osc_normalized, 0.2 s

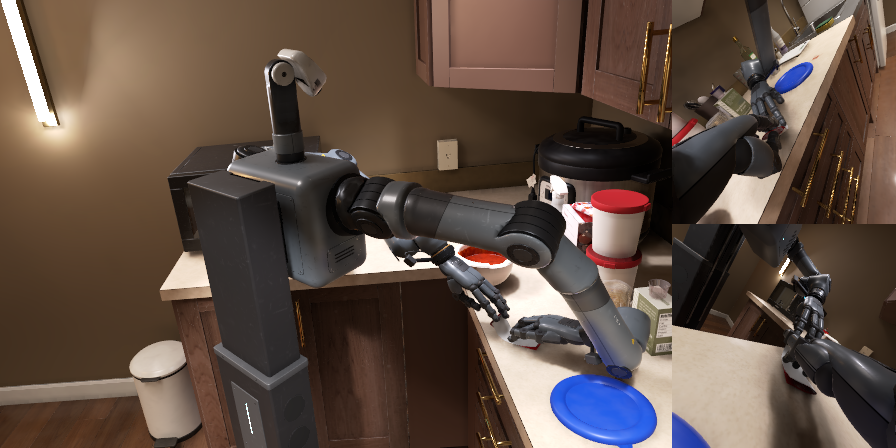R 329 -437 898, -3 41 -91, 9 91 41, 0, tips 58 103 74, 29 106 123, 6 111 124, -18 106 120. L 327 -258 943, 0 -9 -100, -10 99 -9, 36, tips 28 -82 91, 32 -130 110, 6 -141 112, -20 -131 110. Camera -639 -883 1675, 62 68 -38, 71 -70 -10

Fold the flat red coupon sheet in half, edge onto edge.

[0.000, 0.000, 0.000, 0.000, 0.000, 0.000, 1.00, 0.000, 0.000, 0.000, 0.000, 0.000, 0.000, 0.000, 0.000, 0.000, 0.000, 0.000, 0.000, -0.003, 0.035, -0.090, -0.058, -0.020, 0.000, 0.24, 0.000, 0.000, 0.000, 0.000, 0.000, 0.000, 0.000, 0.000, 0.000, 0.000, 0.000, 0.000]
